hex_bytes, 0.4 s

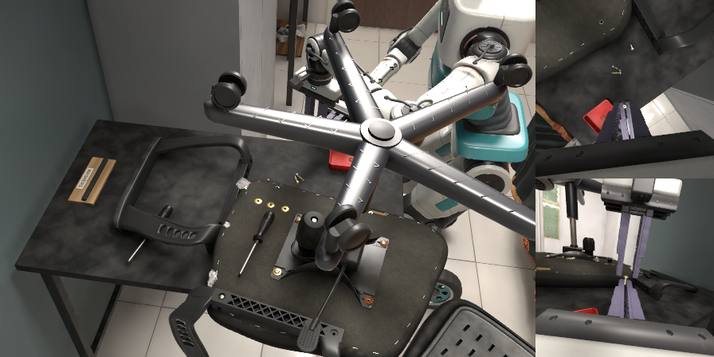R 149 1018 1156, -62 -1 -79, -79 0 62, 4. L 144 983 1152, 0 100 0, -79 0 62, 23. Base. Camera 1845, 1 72 70, 100 -2 0

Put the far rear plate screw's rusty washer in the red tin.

7FF86476E7C8801801FFF94957477C780865754D2B800800800
